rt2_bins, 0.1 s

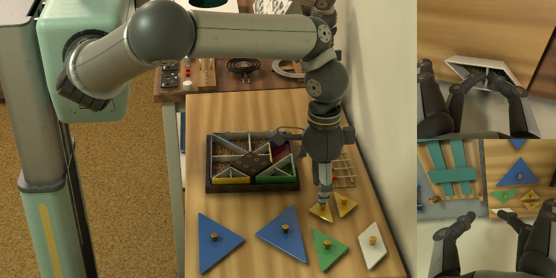R 513 -385 254, 0 0 -100, 0 100 0, 40, tips 0 -30 145, 23 100 131, 0 28 146, -23 100 131. L 659 370 32, 0 -16 -99, 0 99 -16, 0, tips 0 9 144, 23 -96 135, 0 -7 146, -23 -96 134. Camera 306 -1386 1036, 0 84 -55, 100 -3 -4

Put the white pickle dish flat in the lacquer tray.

0 128 128 128 128 128 128 174 128 128 128 128 128 128 128 128 128 128 128 128 128 128 128 128 128 128 255 128 128 128 128 130 129 128 128 128 128 129 129
